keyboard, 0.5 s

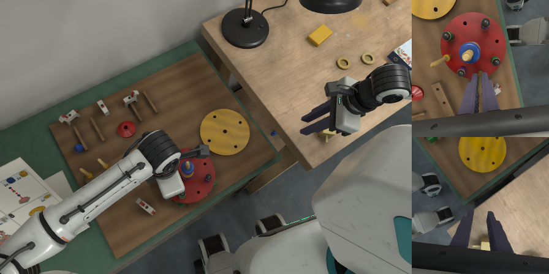R 329 718 307, -25 97 5, 21 0 98, 28. L -50 752 152, 0 100 0, 40 0 -92, 7. Base. Camera 871, 6 94 35, 100 -7 0

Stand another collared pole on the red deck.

L> f12 x7
